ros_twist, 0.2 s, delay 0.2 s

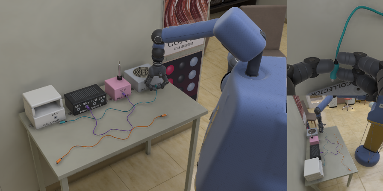R 582 -759 48, 0 0 -100, 88 48 1, 3, tips 0 -13 157, 15 12 159, -15 13 159. Base. Camera 80 1024 1257, 26 -78 -56, -95 -32 2

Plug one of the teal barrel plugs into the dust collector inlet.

twist: {linear: {x: 0.062, y: 0.012, z: -0.017}, angular: {x: 0.01, y: 0.01, z: 0.91}}
gripper: {position: 0.000}
thumb: {thumb_x: 0.000, thumb_y: 0.000, thumb_z: 0.000}
index: {index_x: 0.000, index_y: 0.000, index_z: 0.000}
middle: {middle_x: 0.000, middle_y: 0.000, middle_z: 0.000}
cmd_vel: {linear: {x: 0.000, y: 0.000}, angular: {z: 0.00}}
